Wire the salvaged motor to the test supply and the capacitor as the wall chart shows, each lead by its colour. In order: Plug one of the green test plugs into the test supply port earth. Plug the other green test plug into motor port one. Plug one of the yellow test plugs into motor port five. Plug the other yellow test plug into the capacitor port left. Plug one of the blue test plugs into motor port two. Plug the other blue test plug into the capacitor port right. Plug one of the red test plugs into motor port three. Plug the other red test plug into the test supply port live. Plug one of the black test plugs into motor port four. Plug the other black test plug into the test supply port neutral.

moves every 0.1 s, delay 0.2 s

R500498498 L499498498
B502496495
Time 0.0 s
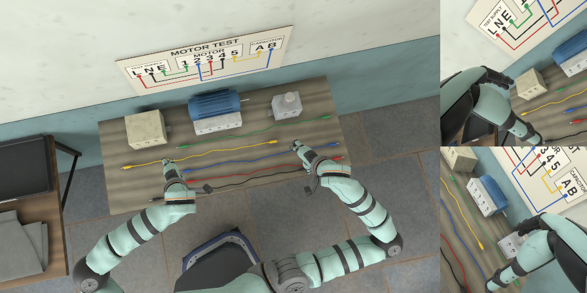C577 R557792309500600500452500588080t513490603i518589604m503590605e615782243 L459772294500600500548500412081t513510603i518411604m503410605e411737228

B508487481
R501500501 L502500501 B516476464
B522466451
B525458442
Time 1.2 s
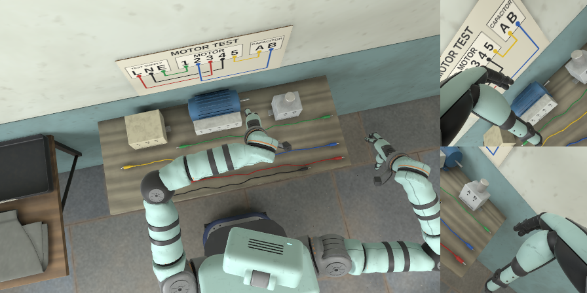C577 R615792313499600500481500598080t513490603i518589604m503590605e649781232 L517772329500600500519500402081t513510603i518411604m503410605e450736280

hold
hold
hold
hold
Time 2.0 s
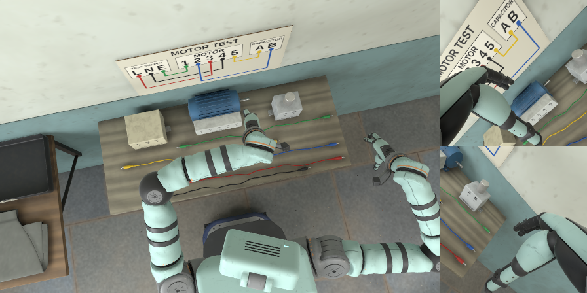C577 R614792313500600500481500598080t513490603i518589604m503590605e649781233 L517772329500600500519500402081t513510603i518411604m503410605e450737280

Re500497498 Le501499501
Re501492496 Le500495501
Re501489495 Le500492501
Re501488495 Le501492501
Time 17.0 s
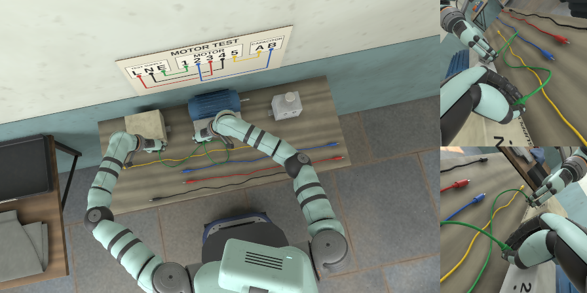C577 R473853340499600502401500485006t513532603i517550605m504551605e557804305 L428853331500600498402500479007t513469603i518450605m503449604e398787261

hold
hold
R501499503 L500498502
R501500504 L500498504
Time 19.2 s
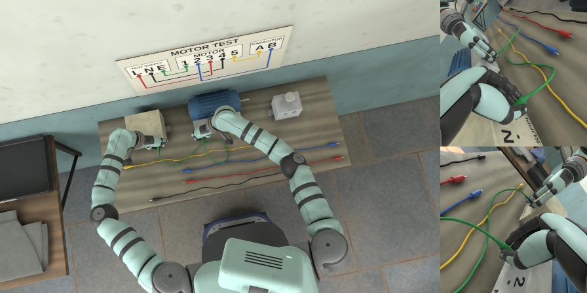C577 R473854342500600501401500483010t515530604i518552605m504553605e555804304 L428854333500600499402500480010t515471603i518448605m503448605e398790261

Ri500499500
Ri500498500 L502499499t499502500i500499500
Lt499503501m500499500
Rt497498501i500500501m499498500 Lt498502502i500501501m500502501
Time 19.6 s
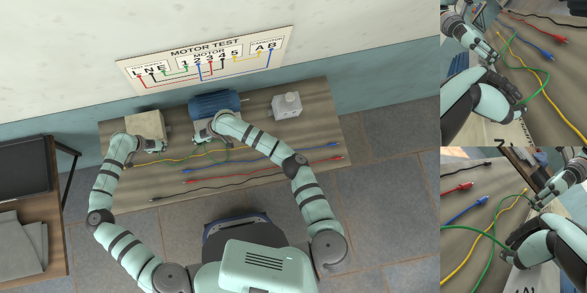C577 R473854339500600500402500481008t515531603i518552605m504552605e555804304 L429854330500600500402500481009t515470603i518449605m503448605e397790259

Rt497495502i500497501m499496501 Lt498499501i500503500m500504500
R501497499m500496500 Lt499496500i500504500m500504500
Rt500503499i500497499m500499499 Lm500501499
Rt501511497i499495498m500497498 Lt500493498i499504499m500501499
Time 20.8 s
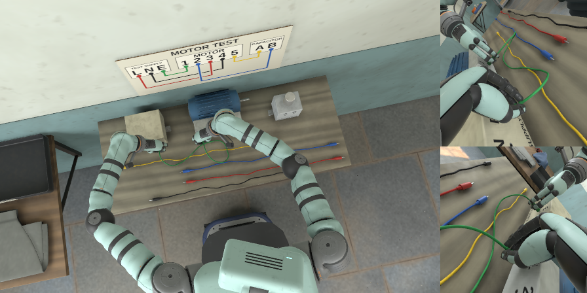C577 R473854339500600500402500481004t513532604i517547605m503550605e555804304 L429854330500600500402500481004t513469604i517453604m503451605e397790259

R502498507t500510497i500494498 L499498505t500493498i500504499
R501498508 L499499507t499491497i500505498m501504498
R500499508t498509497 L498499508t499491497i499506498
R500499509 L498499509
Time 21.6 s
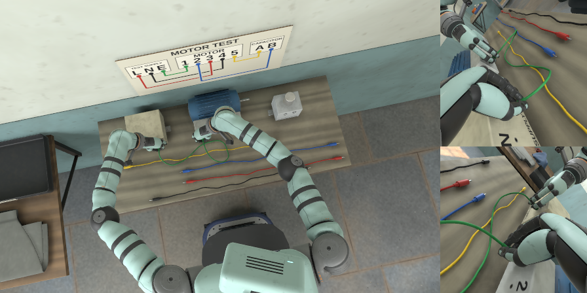C577 R473853342500600500402500481004t519533604i518548605m503550606e550802303 L428853333500600500402500481004t519468604i517452605m504450605e401791263

R501498505
R502499504 L499499504
R502499502 L500499502
R502499500 L500498500
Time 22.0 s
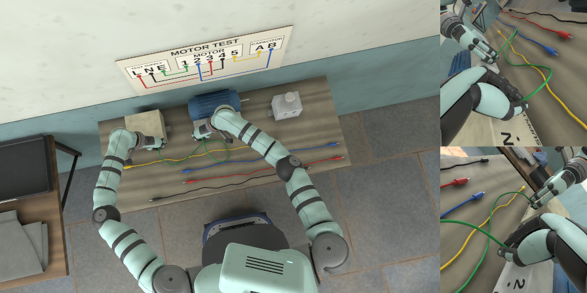C577 R473853342500600500402500481005t520532604i518549605m503550606e550802304 L428853333500600500402500481004t519468604i518452605m504450605e401791263

R502499498 L501498498
R502498497 L502498497
hold
Rt497507497
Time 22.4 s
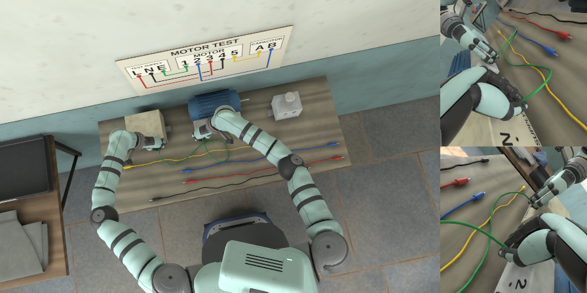C577 R473854342500600500402500481004t518532604i518548605m503550606e552803304 L428854333500600500402500481004t518468604i517453605m504450605e399791262

hold
Rt498508498 Lt496493497i500505498m500504499
Lt496495498i500504499m500503499
Rt498509497
Rt499508497 Lt497494498
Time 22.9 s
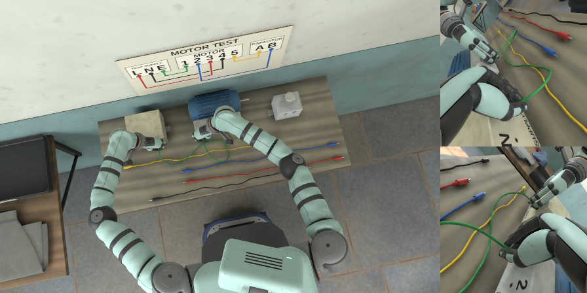C577 R473854342500600500402500481004t518532604i518548605m503550606e553803304 L429853333500600500402500481004t516469604i517453605m504451605e399790261

R501497498t499507498i500496499 L501498498
Rt499506498
hold
Rt499505498i500497499m501496498
hold
R502498498t499503499i500499499m500498499 Lt499497499i500502499m500501499
Rt500501500i499500500m499500500 L502498498t501500500i500501500m500501500
R502498497t500499500i500501500m499501500 Lt500501500i500499500m500499500
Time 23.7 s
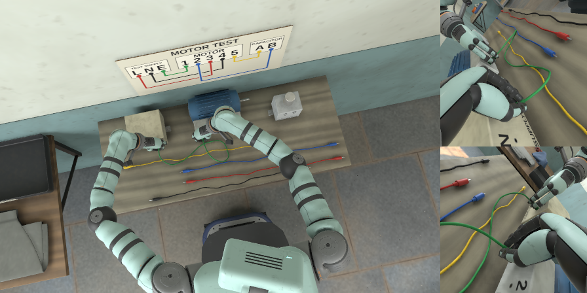C577 R473853341500600500402500481004t517532604i518547605m504550606e553803304 L428853332500600500402500481004t516469604i517453605m504451605e398790261

R502497497t500498500i500502500m500502500 Lt500501500i500498500m500498500
R502494498t501498500i500502500m500502500 L501495497t500502500i500497500m500497500
R501489497t501497500i500503500m500503500 L501490497t500503500i500497500m500497500
R505482496t499492500i500508500m500507499 L500483496t499508500i500491500m500493500
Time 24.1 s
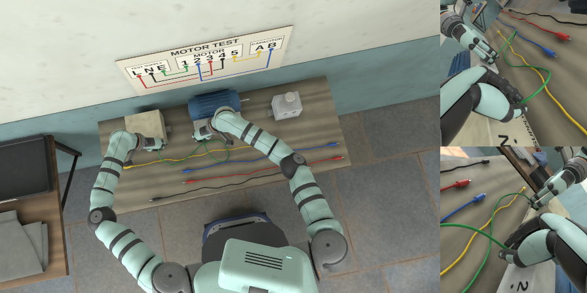C577 R473853341500600500402500481009t517530604i518550605m503552606e554803304 L429853332500600500402500481008t516471604i517451605m504448605e398790260

R512475496t497492500i500508500 L497477494t498507500
R520475497500503500500t496494500m501504500 L494478493500497500500t498506500
R529481498500507500500t497497500 L491483493500490500500t498503500e489487488
R532489498499511500500t498498500 L490489494500486500500e489488486
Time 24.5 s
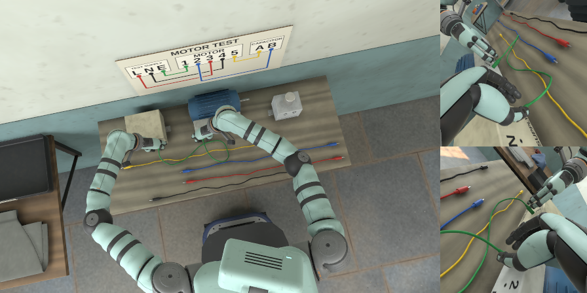C577 R476845340500600500402500482022t516523604i518557605m503558605e562801307 L427846330500600500402500480022t515477604i517443605m504442605e394786257

R529495499499515500500 L490493494500484500500i501499500
R527498500500518500500 L489495493500483500500
R526499499500518500500 L488496493500483500500
R525499499499518500500 L488496493500484500500
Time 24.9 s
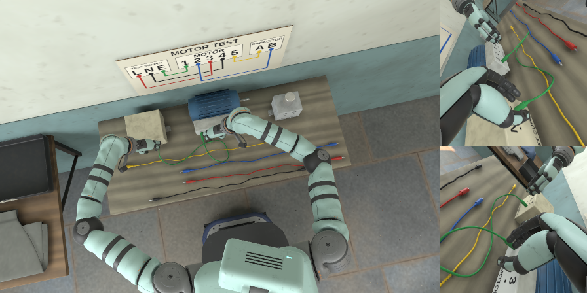C577 R489841340500600501400500502026t513520604i518558605m504559606e579802307 L422842328500600500409500459025t513479604i518442605m504442605e389781250

R525500500499518500500 L488498493500484500500
R525500500500518500500 L488499494500483500500
R525499500500518500500 L488499494500483500500
R525499500500518500500 L488498494500484500500
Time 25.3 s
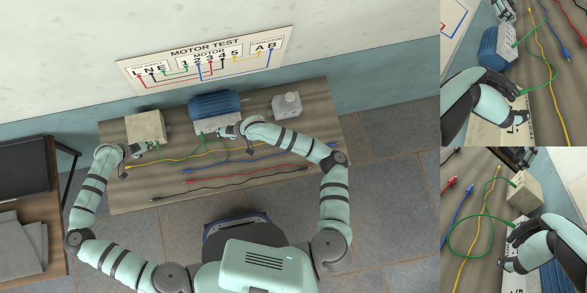C577 R500841340500600500404500530026t513520604i518558605m504559606e591802305 L416842325500600500422500437025t513479604i518442605m504442605e385777242

R525499499500519500500 L488498494500484500500
R525499499500519500500 L488499493500483500500
R525500500500518500500 L488499494500483500500
R525500500499518499500 L488500494500483500500
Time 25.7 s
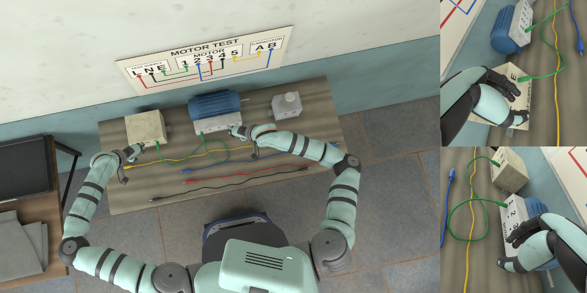C577 R512841340499600501419499559026t513520604i518558605m504559606e601801301 L410842323500600500444500417025t513479604i518441605m504442605e383773237

R525499500500518499500 L488500494500484500500e499489495
R525499499500518500500 L489501494501484500500
R525499499500518500500 L489502494500483501500
R525500500500518500500 L489502494500483501500
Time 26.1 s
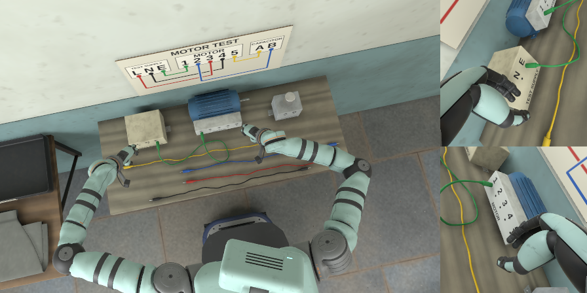C577 R521842340500600500436500577026t513520604i518558605m504559606e608801298 L405842321500600500464500407025t513479604i518441605m504442605e383769233

R525500500500518500500 L489503494500483500500
R524502500500518499500 L489506494500483500500
R524504500500518499500 L491507495500483500500
R523509499500517500500 L492509496500484500500
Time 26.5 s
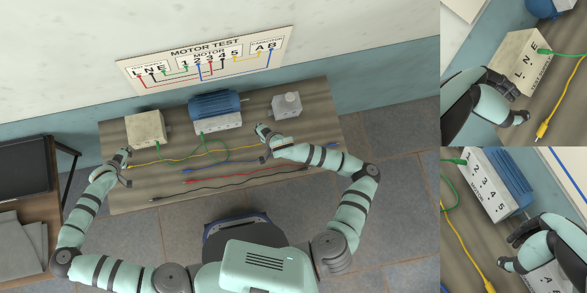C577 R532842340500600500459500591026t513520604i518558605m504559606e614801294 L400845318500600500489500401025t513479604i518441605m504442605e382768231

R522517499500514500500 L494511497500485500500
R518523500500509499500 L496515497500488501500
R510525500500504499500 L498519498500494501500
R504520499 L500517499
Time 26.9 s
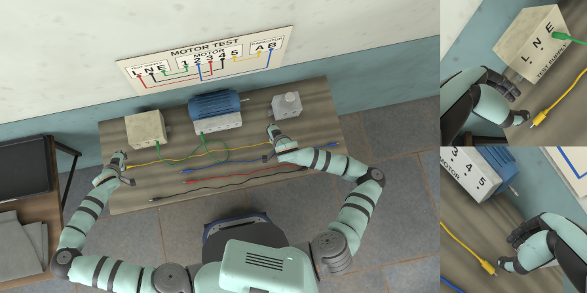C577 R542849341500600500482500598026t513520604i518558605m504559606e617804290 L396850317500600500513500401025t513479604i518441605m504442605e382771231

R501509499 L500508499
hold
hold
hold
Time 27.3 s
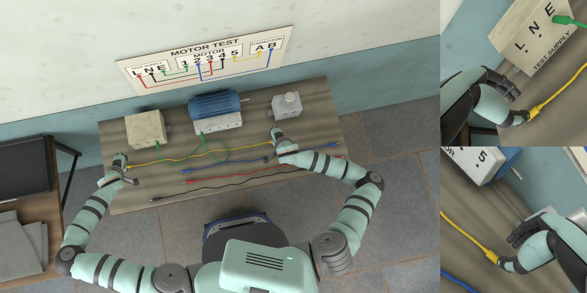C577 R544856341501600500484500599026t513520604i518558605m504559606e617807289 L395856317500600500516500401025t513479604i518441605m504442605e382774232

hold
hold
R499499500
hold
hold
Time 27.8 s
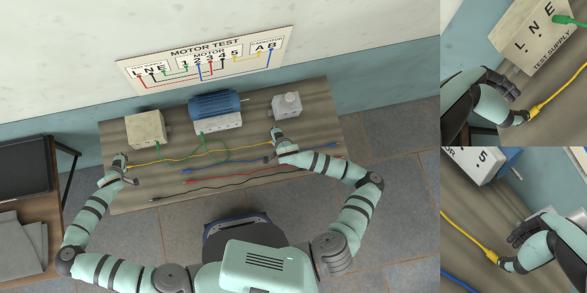C577 R543856341501600500484500599026t513520604i518558605m504559606e616807289 L396856317500600500516500401025t513479604i518441605m504442605e382774232

hold
R501510498500499501500t499504500i500496500m500495500 L500509499500502500500t500498500i500502500m500502500
R501520498500497501500t500504499i500498499m500498499 L500519498500504500500t500496500
R501521499t500502500i500499500m500498500 L501520498501503500500t500498500
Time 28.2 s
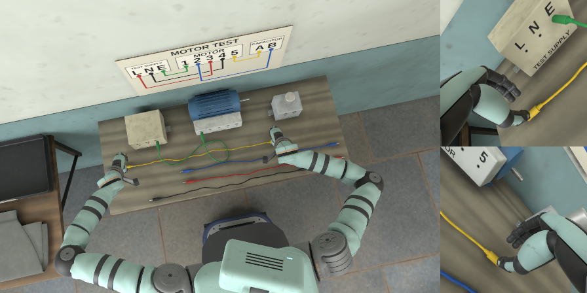C577 R543858341500600500483500599024t513521604i518558605m504558606e616808288 L395858317500600500515500401025t513479604i518442605m504442605e382775233

R501518499t500501500i500499500m500499500 L501517499501502500500t500499500
R500512498t500505499i500497500m500497499 L500513499t500495499i499504499m500502499
R501508499t500499500i500500501m500499500 L500508499t499500500i499500500m499500500
R501504499t500503500i500499500m500498500 L501503499500500500500t500496499i500502499m500502499
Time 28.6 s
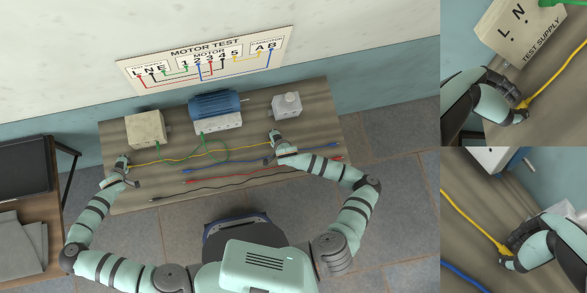C577 R543866340500600500481500598018t513524604i518555605m504555605e616812286 L395866316500600500511500401019t513476604i518444605m504444605e383780234

Rt500506498i500497499m500497499 Lt500493498i500504499m500503499
Rt501509498i500495499 Lt501491498i500506499
Rt500506498 Lm500502500
Rt500500501i500499500 Li500504499m500502500
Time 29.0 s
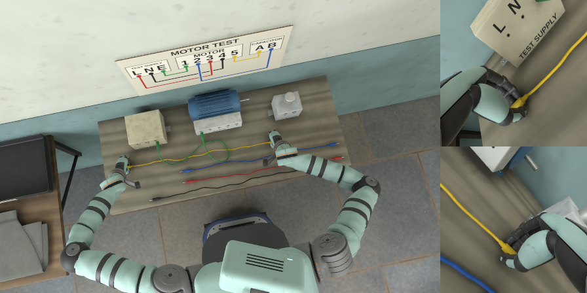C577 R543867340500600500481500598009t513530603i518553605m504552604e615812286 L395867316500600500511500401010t513470603i517448604m504447604e383781234

Ri500499499m500499500 Lt501494498i500504499m500502500
Rt501506499i500495499m500497500 Lt501490496i500507498m500504499
Rt501512496i499492498m500496499 Lt501489496
Lt501489496i500509497e500509497
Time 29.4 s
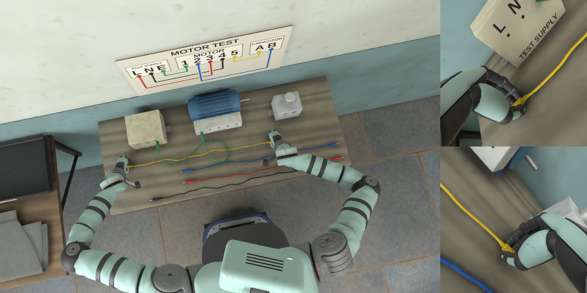C577 R543867340500600500481500598009t513530603i518552604m504552604e615812286 L395867316500600500511500401008t513469603i518449604m504448604e383781234

Rt501513495i499491497m500494498 Le500519491
Lm500504499e500523486
L501499499t501488496e502527487
Le503528486
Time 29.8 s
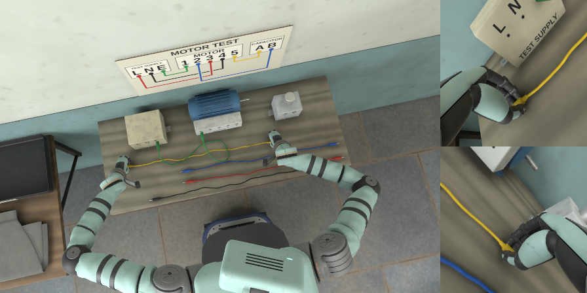C577 R543867340500600500481500598007t513531603i517551604m503550604e615812286 L395867316500600500511500401007t513469603i518450604m504448604e383787230

Le506532486
Le509535486
Le512537488
Lt502487495i499509497m500505498e516540489
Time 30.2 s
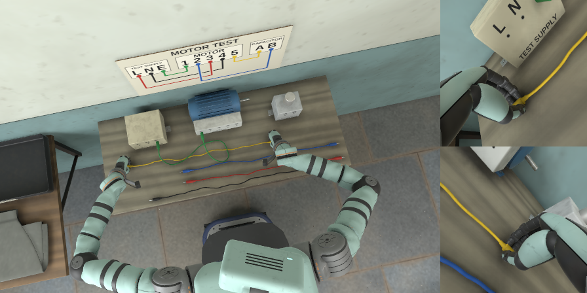C577 R543867340500600500481500598006t513531603i517551604m503550604e615812286 L395867316500600500511500401007t513469603i518450604m503449605e385800224

Le520542491
Le524543495
Le529543498
Le534541502
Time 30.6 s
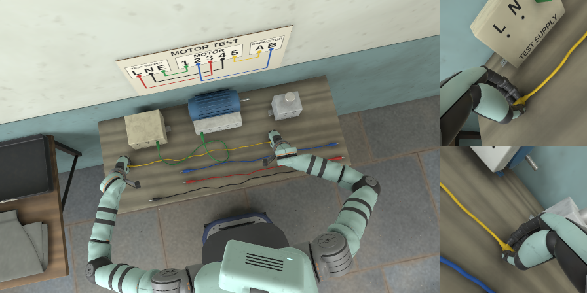C577 R543867340500600500481500598006t513531603i517551604m503550604e615812286 L396867316501600500511500401007t513469603i518450604m503449604e393818220

R501499499 L501497499e533534505
R501493499 L501490497e514514502
R502487497 L502481493
R502482491 L505477479
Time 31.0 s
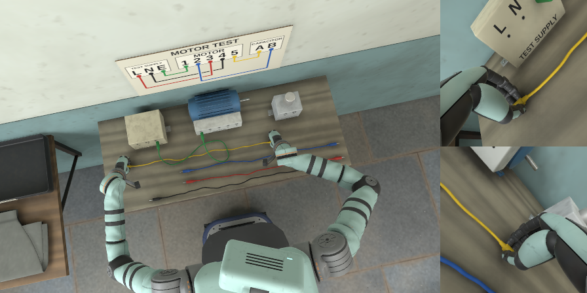C577 R543866340500600500481500598006t513531603i517551604m503550604e616812286 L396866316500600500511500401007t513469603i518450604m503449604e404830220

R502480484500499500500 L508479464
R504481475e511490496 L510483455
R505484469e512491494 L511488451
R505486467500498500500 L511490450500501499500
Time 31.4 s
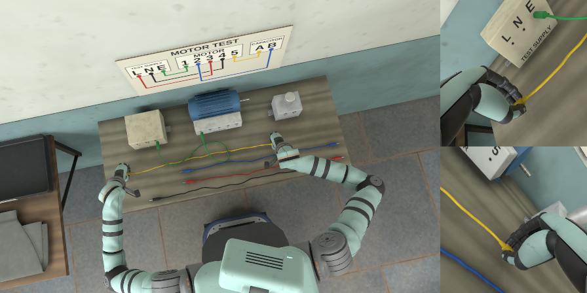C577 R544859334500600500480500598006t513531603i517551604m503550604e620808285 L398857303500600501511501401007t513469603i518450604m503449604e401828207

R505488468500495500500 L511490450499503499500e503491452
R504486471499491500500 L511485451499507500500e503485454
R503483474499488500500 L511479455499511500500e499477458
R503478479499487500500 L508467466499513499500e491470469
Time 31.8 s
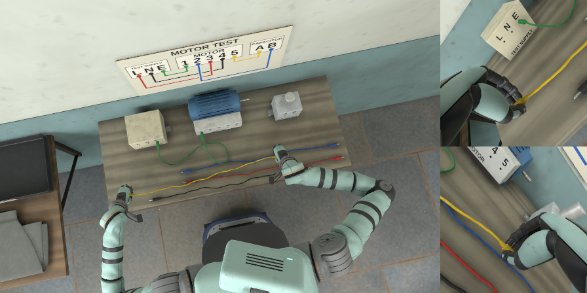C577 R546853320499600501473499596006t513531603i517551604m503550604e626804281 L403852281500600501506501400007t513469603i518450604m503449604e402823185

R502474484499487500500 L505457476499513499500
R501471490500487500500 L503451488499513500500
R501470496500487500500 L501448496500513500500
R501469500499487500500 L500446500500513499500e479464509
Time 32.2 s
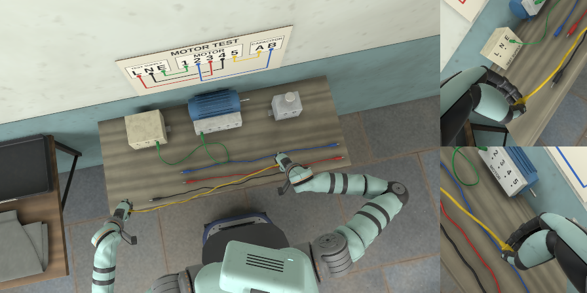C577 R547842313499600501454499589006t513531603i517551604m503550604e632794279 L406835270500600500487500401007t513469603i518450604m503449604e396808176

R500468501499487500500 L500446500499513499500e481465512
R500468502500487500500 L501446500500513500500e484466513
R500468502500487500500 L505448502500513500500e486468515
R500468502500487500500 L516457508500513499500e486470522
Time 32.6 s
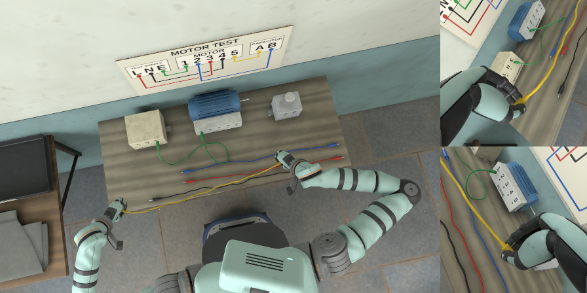C577 R547829313500600500438500578006t513531603i517551604m503550604e635781279 L406812270500600500468500405007t513469603i518450604m503449604e388793181

R500469502500487500500 L527470515500513499500e487473529
R500469503499487501500 L536490521500513500500
R500468503499487501500 L541506525500513500500
R501469502500487500500 L543516525501513499500
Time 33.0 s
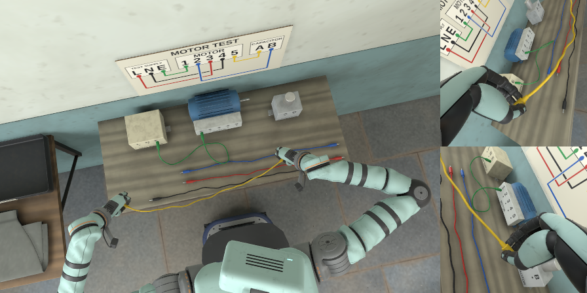C577 R546815314500600500423500564006t513531603i517551604m503550604e636771278 L416800276500600500449499414007t513469603i518450604m503449604e382780192

R501471504500487500500 L541517523501513499500e496471536
R503480508500489500500t500514495i500492498 L536516520501511499500t500487495
R505488512500490501500 L532514519502510499500
R506499514500489500500 L534514521502511499500
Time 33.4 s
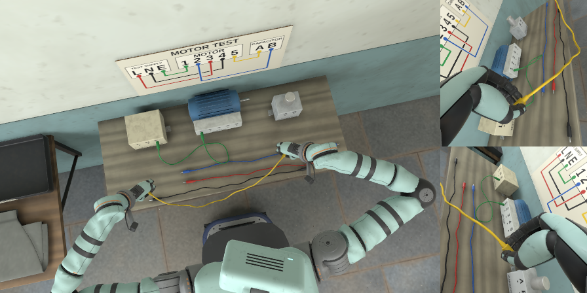C577 R547804317500600500412500548006t513531603i517551604m503550604e635767278 L434808287499600498434498425007t513469603i518450604m503449604e380768208

R507513514500488500500 L539516523501512499500
R508522514500487500500 L543518524501513499500
R509524514500487500500 L544518525501513499500
R508525513500488500500 L544518524501513500500
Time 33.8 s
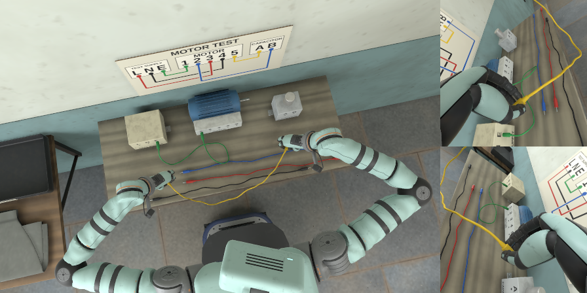C577 R550809324500600500405500531006t513531603i517551605m503550604e634772280 L450816297500600499422500437007t513469603i518450604m503449604e383784231

R507525512500488500500 L543518524501513500500
R507524512501487500500 L543518524501513499500
R507524512501487500500 L543518524501513499500
R507525512500487499500 L542518524501512500500e537523538
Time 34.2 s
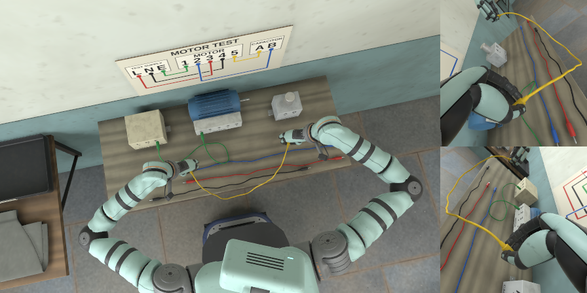C577 R553820330500600499401500512006t513531603i517551605m503550605e632781283 L469824308500600499411500454007t513469603i518450604m503449604e394796252

R507524513501487499500 L542518524501512500500
R506524513501487500500 L542518524501513500500
R506524512500487500500 L542518523502513499500
R506525513500490499500 L542518523502510499500
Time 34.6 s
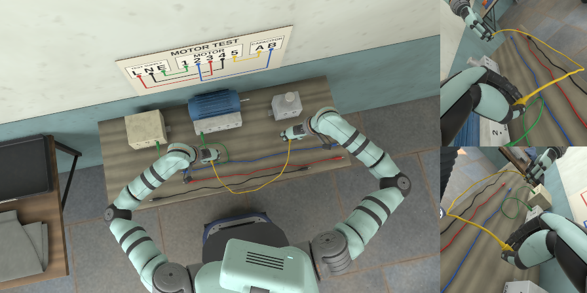C577 R556832336500600500400500491006t513531603i517551605m503550605e627790287 L487833319500600498404499472007t513469603i518450604m503449604e411804268

R505527514501494499500 L542518524
R504527514 L539521524501501500500
R502526514 L534525525
R500523512 L524526523
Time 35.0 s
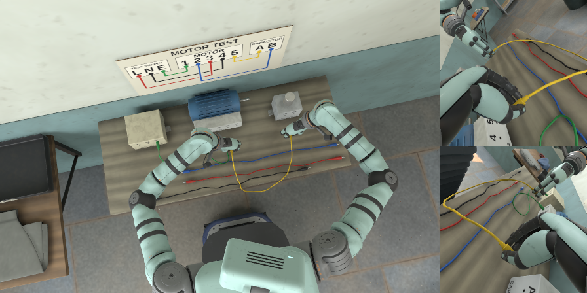C577 R559845343500600499402500481006t513531603i517551605m503550605e621797290 L505842330500600498402500481007t513469603i518450604m503449604e430807278

R498518509 L511524517
R498510506501500500500 L502517510
R498502502 L499507504
hold
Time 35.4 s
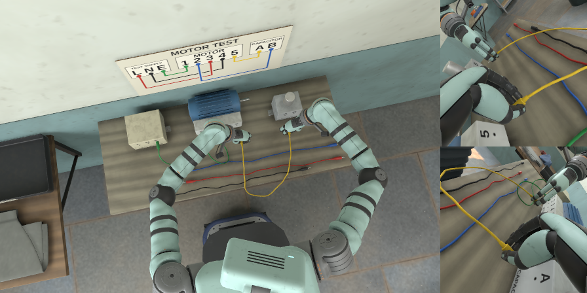C577 R559854348500600499402500480006t513531603i517551605m503550605e616802292 L511853339500600499402500481007t513469603i518450604m503449604e442810280

hold
L500499498
hold
hold
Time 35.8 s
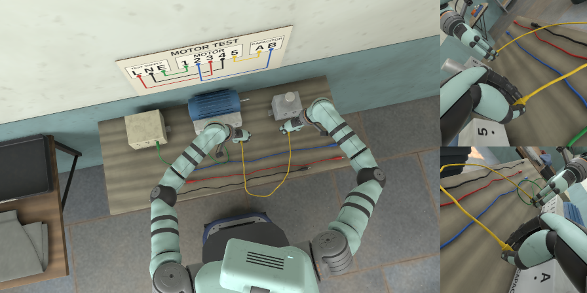C577 R559854348500600500402500481006t513531603i517551605m503550605e616802292 L511853339500600499402500481007t513469603i518450604m503449604e443810280

L498499498
hold
R499498498
hold
hold
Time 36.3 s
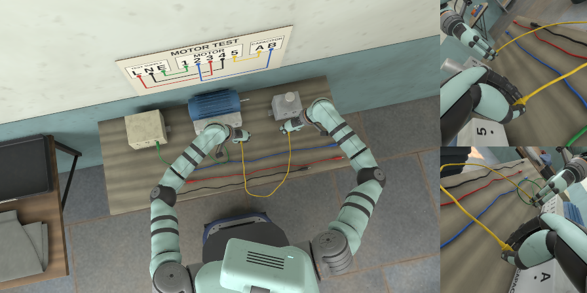C577 R559854348500600500402500481006t513531603i517551605m503550605e616802292 L511854339500600500402500481007t513469603i518450604m503449604e442810280

R498498506499498499500 L497498505499499500500
R497498513498497499500 L495498511498498499500
R497498513498497500500 L495498512497498499500
R498498510499497500500 L496498509
R498497505 L497497504499499500500
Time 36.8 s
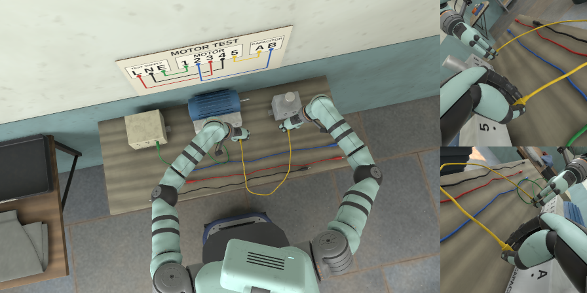C577 R558853352501600498403500478006t513531603i517551605m503550605e610801296 L510854342501600497402500479007t513469603i518450604m503449604e445808281

R499497500500500499500 L499497500
hold
hold
R498498501 L499498501
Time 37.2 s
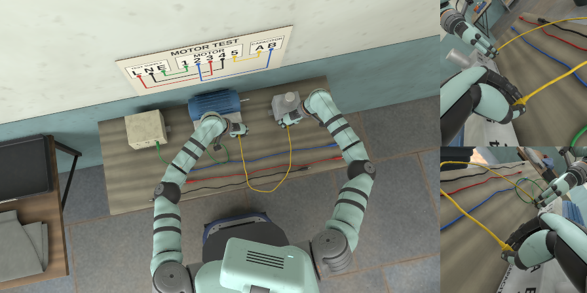C577 R558853354501600497403500476006t513531603i517551605m503550605e608801298 L509853344501600495402500478007t513469603i518450604m503449604e446807282

R498498504 L498499504
R498499504 L497499504
R498499504 L498498504
R498498504 L498498504
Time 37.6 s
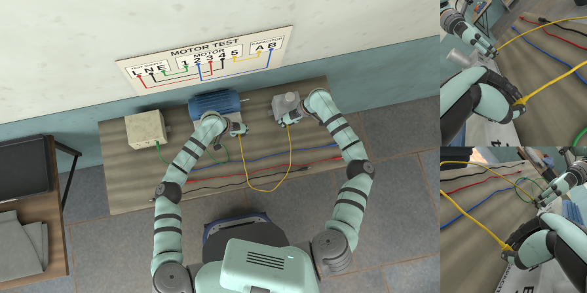C577 R558853356501600497403500476006t513531603i517551605m503550605e606801299 L509853346501600495402500478007t513469603i518450604m503449604e448806283

R498497504 L498498504
R499498504 L498498504
R499499504 L498498504
R498499505 L497498504
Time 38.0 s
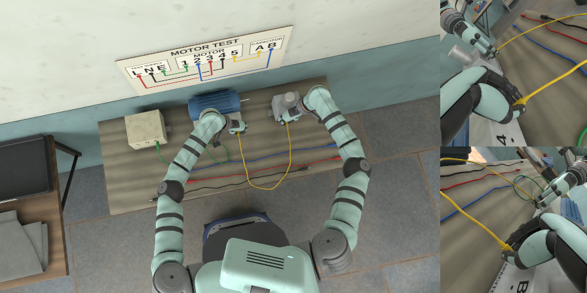C577 R557853358501600497403500476006t513532603i517551605m503550605e604800300 L508853348501600495402500478007t513469603i518450604m503449604e451805284

R498499506 L497499505
R498499505 L497500505t500488496i499509497m501506498
R498498504 L498499504t501491497i499506498m500504499
Lm500504499
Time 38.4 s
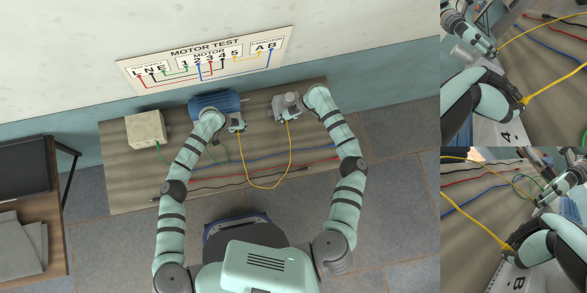C577 R557853360501600497403500476006t514532603i517551605m503551605e601800302 L508853350501600495402500478000t514464601i518454603m503450604e453803284

Rt496513494i500491497 Lt500492497
hold
hold
L499499497
L501498493
